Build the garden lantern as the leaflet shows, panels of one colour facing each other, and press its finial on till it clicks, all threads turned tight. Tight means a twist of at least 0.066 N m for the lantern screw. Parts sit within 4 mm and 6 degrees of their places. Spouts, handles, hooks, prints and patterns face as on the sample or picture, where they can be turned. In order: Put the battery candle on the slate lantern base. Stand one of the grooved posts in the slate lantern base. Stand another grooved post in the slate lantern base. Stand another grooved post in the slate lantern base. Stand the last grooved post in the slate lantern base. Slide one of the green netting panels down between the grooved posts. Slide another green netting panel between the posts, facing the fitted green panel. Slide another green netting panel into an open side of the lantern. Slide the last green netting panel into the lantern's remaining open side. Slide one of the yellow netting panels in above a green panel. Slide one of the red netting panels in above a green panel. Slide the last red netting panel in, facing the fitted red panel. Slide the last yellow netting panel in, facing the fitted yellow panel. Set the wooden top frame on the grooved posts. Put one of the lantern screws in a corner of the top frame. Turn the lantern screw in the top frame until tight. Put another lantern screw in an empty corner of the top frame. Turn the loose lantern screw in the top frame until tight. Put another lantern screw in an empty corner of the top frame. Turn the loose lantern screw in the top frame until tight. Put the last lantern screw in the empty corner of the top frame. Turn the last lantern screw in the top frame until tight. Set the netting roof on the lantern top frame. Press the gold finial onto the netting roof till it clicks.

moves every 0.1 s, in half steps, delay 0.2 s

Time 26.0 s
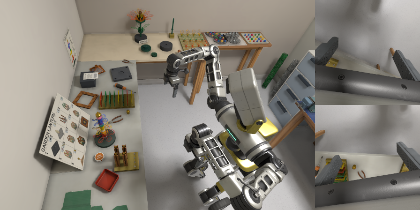C549 R528703461500600500540500408110e588659500 L553720362500600500540500408110e587675298

hold
R500494500 L500494500
R500480500e500482500 L500480500e500482500
R500464500e500464500 L500464500e500464500
R500452500e500454500 L500452500e500454500
R500450500e500454498 L500450500e500454502
R500454500e500456498 L500454500e500456500
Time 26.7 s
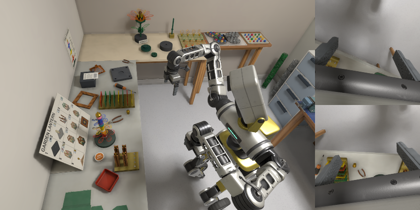C549 R528696461500600500540500408110e588652500 L553712361500600500540500408110e587668298

R500462500e500460500 L500462500e500460500
R500474500e501464504 L500472500e500466498
R500488500 Le500480498
hold
hold
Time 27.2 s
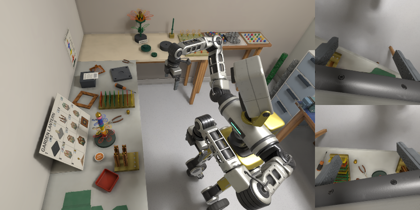C549 R528687461500600500540500408110e588642500 L553703362500600500540500408110e587658298

hold
hold
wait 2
R501502504498500500500
R501504506496502499500
R504506509494502499500
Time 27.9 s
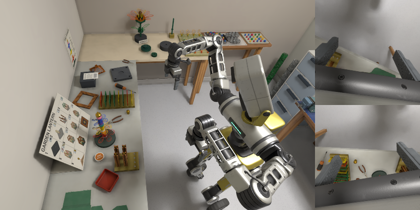C549 R528687461500600499540500408110e588643501 L553704361500600500540500408110e587659298

R505508511494502499500
R505510511492502500500
R503514514489502498500e505534521
R503516514487502499500e504542526
R505520511487500499500e503542524
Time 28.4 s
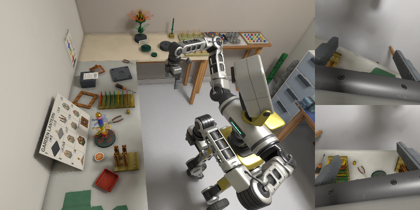C549 R529690464501600492538492408110e590649505 L553704361500600500540500408110e587659298

R506522507485498499500e503544522
R503524503483498498500e499548521
R502526500483496498500e494552520
R501528494485492497500e489552517
R499530486485490497500e483556514
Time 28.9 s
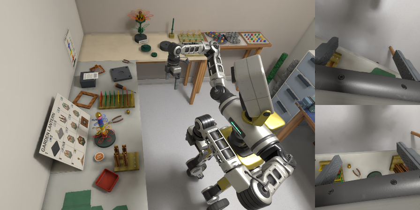C549 R530696465502597477539478411110e590662511 L553703362500600500540500408110e587658298

R497528480485488497500e478556511
R496526474485486497500e473554508
R495524468487484499500e466554504
R493522463487480499500e461548499
R493518459490478500500e458542495
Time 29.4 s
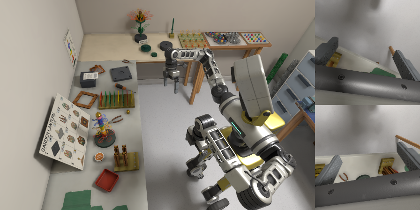C549 R529703459508593465549465420110e583677513 L553703362500600500540500408110e587658298

R492512457494478501500e455532492
R494506454497476503500e448522487
R494504454499476504500e449514485
R494500456501476506500e451506483
R493496461505476505500
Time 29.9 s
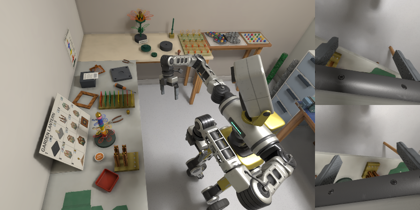C549 R527706446515592463568463436110e571684510 L553704362500600500540500408110e587659298

R492494465508478506500
R491490469508480508500e460486478 Le500502500
R492488475510482510500e466478479
R491484479513482511500e470470476
R490484484515484511500e475466479
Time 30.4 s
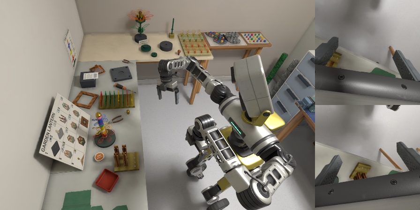C549 R525704439515595472580472447110e559682504 L553703362500600500540500408110e587659298

R488484492514488509500e479466480
R489482496514490509500e484468483
R491482498514492509500e489468486
R492482500514494509500e493466487
R492484502512496509500e495472489
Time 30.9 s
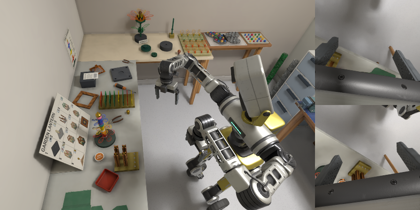C549 R523700436509599487588486454110e554673500 L553703362500600500540500408110e587659298

R493484504512496508500e498476492
R493486506510498506500e500476492
R495488505508498506500e503480495
R497490505507498505500e501484496
R497492503505500503500
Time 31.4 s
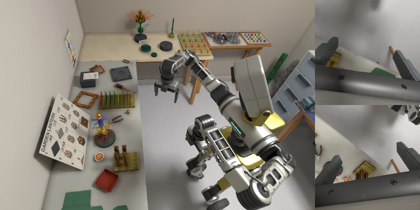C549 R521696437502600497590497456110e554667497 L553704362500600500540500408110e587659298

R496496501503500503500
hold
hold
R489516496500500500460 L510498481500498500500
R475536489 L519496459500496500500
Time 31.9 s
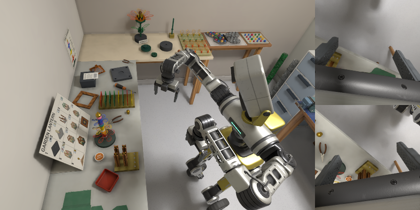C549 R520695438499600500590500456110e553665497 L553703361500600500540500408110e587659298

R461558480 L528494436500494500500
R449572475 L537492420500492500500
R443580474e473496473 L541492409500490500500
R440582473500498500500 L542490406500490498500
R440580473 L542490406500490498500e581512442
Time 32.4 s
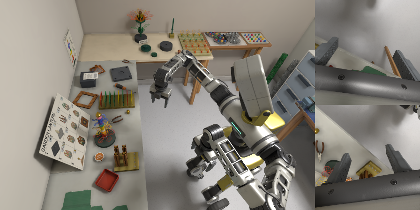C549 R509710433500600500590500456070e548666492 L561702344499600500546500411110e600661284

R445578476 L542490406500490500500e588512447
R455564482 L542490406500490500500
R468544485 L544490406498490498500
R482524492 L542492406498490498500
L542490406500490500500
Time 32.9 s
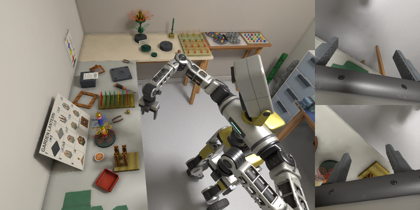C549 R496729427500600500590500457070e540667484 L574699316500600500555500416110e623666270

L542490406500488500500
L542490406500490500500
L542492406498490498500e574520493
L542490406498490498500e574502501
L541490409500490500500e571496506
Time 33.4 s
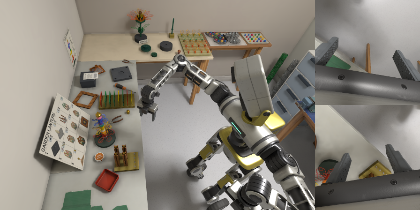C549 R495730426500600500590500457070e540668483 L586697290500600500563500422110e644673266

L540490413500490500500e560494509
L531494429498492498500e543492509
L521496450498494500500e530492507
R500500500 L511498475e515494505
L504498491
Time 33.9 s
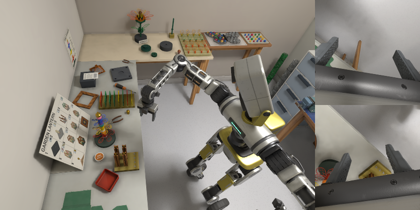C549 R495730426500600500590500457070e540668483 L595695271499600501568501427110e659672268

hold
hold
hold
B505500502
B515500507
B526500512
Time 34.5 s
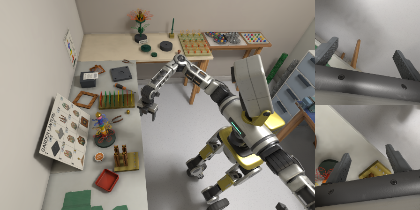C549 R495729426500600500590500457070e539668483 L595694271499600500568500427110e659672268

B536501516
B544501519
B552501522
L500502500 B558501525
R498502498 B563501528
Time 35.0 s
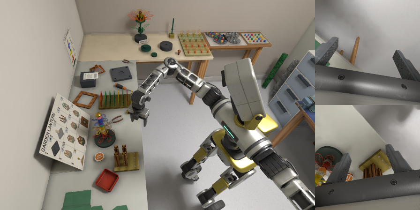C549 R478729411500600500592500462070e515668468 L586694262499600500572500431110e649672261

B566502530
R500500498 B567502530
L500500498 B567502530
B565502529
B561502527
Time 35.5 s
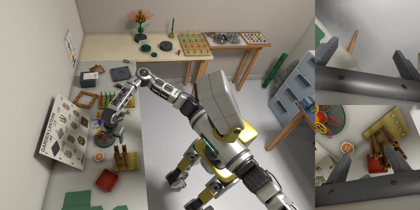C549 R445730378500600500596500472070e476667438 L569695242499600500579500439110e632672248

B555501524
B549501522
B541501519
L500500500 B532500514
R503498503 B522500509
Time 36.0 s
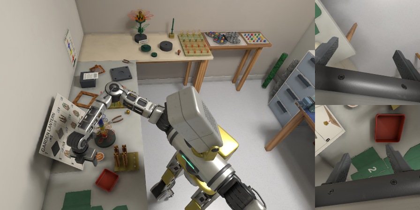C549 R420730347500600500598500481070e447667411 L556694223500600500585500447110e619672236

R503498503500500500500 L501498504 B512500505
B503500504
B499500510
R500500502 B499500521
R500500498 L502500500 B500500532
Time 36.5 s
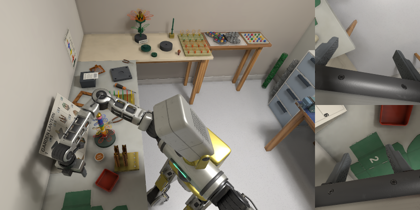C549 R414730338500600500599500484070e440667404 L554695217500600500586500449110e617672233

B501500542
L502500500 B501500552
B500500560
R500500498 B500500566
L502500500 B500500572
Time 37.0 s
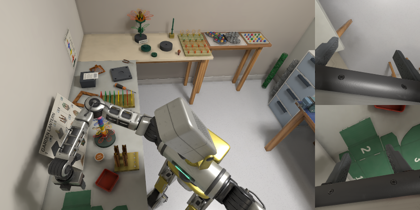C549 R418730314500600500600500502070e432667384 L577694220500600500594500465110e636672246

R502500498500498500500 B500500576
B500500578
B500500578
L500500502 B500500578
B500500576
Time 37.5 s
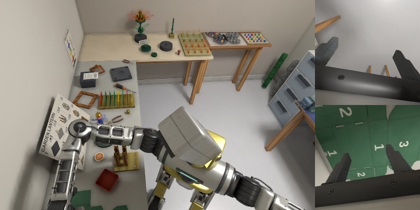C549 R434729276500600501595500531070e427667348 L612694231499600500600501493110e661672273

L500500500 B500500571
R498500500 B500500565
B500500558
B500500551
B500500541
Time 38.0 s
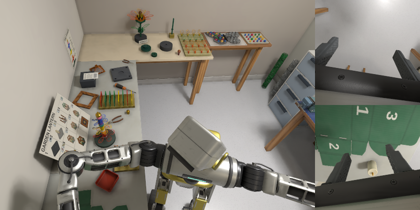C549 R454729250500600501585500553070e431667315 L638694248499600499599501517110e677672303

R498500502 L498500498 B500500531
B500500520
B500500509
R498500500500502500500
hold
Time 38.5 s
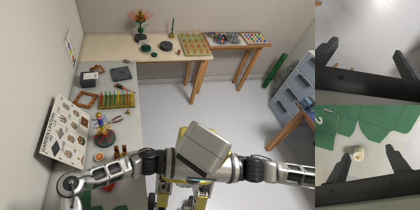C549 R466729238500600500578500563070e435668302 L649694259500600499596501529110e680672316

hold
hold
R503510485
R503522469500498500500
R507536449
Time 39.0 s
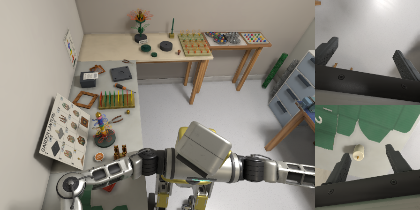C549 R466730238500600500579500562070e435668302 L649694259500600500596500529110e680672316

R508546435500498500500
R510554428
R508560428498496500500
R507566439e543532445
R506570454e537532457
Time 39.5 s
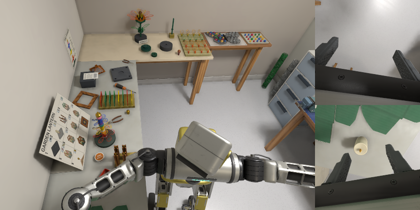C549 R468743220500600501577500564070e445673287 L649694259500600500596500529110e680672316

R503560470e526528471
R501546485
R499524496
R500508500
hold
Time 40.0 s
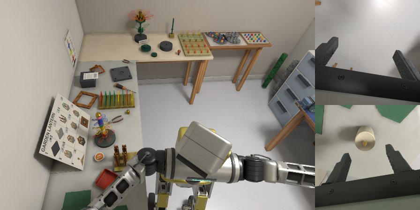C549 R469757213500600500577500564070e451679279 L649694259500600500596500529110e680672316

hold
R490500510
R482498519
R485498514
hold
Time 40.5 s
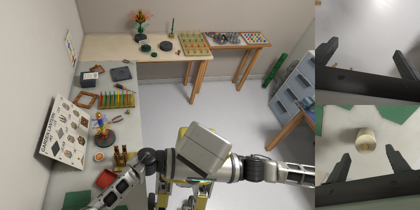C549 R467757215500600500577500564070e449679281 L649695259500600500596500529110e680672316

R500500500
hold
R500502500
R498514500
R498526502
R500536502
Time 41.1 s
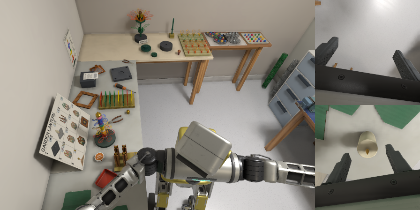C549 R466758216500600500577500564070e448680282 L649694259500600500596500529110e680672316

R500538500
R500536500
R500530500
R500518500
R500506500
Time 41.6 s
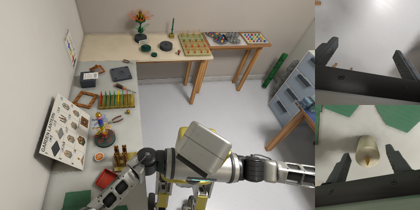C549 R466767216500600500577500564070e449684281 L649694259500600500596500529110e680672316

hold
hold
R500500500500498500468
hold
hold
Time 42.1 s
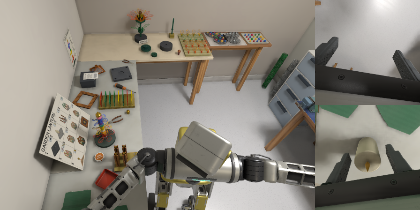C549 R466768216500600500576500565049e449685280 L649694259500600500596500529110e680672316

hold
hold
R500500500500500500493
R500500500500500500504
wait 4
R500480500e500484500
R498458502
R491432506
R484416512
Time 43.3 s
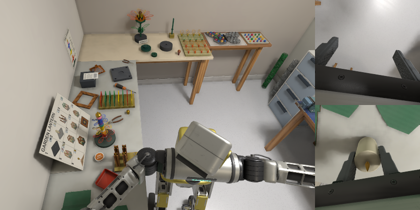C549 R466764216500600500576500565042e449682281 L649694259500600500596500529110e680672316

R474408520500496500500
R465410528e469458544
R459414536502494500500e470462546
R456416539502494500500e468472550
R454420539500494500500e470478550
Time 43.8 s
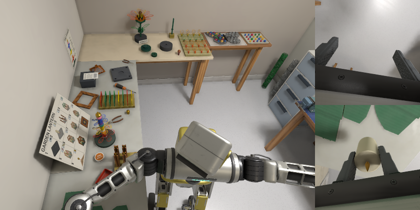C549 R457738224500600500573500568042e441672291 L649695259500600500596500529110e680672316

R455428537500494500500e474482549
R464442531
R474458522502496500500
R486480511
R494494501500500500500
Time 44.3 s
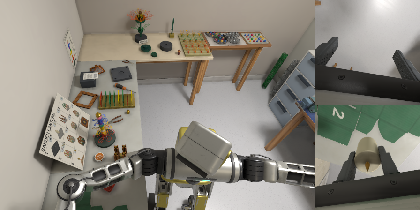C549 R448723232500600500571500571042e435668302 L649694259500600500596500529110e680672316

hold
R500500500
hold
B495500501
B486500504
B476500507
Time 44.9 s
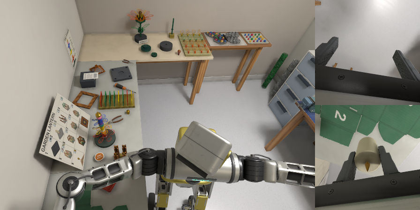C549 R447722232500600500571500571042e435668303 L649695259500600500596500529110e680672317

B466500509
B458499511
B450499514
B444499516
B439499517
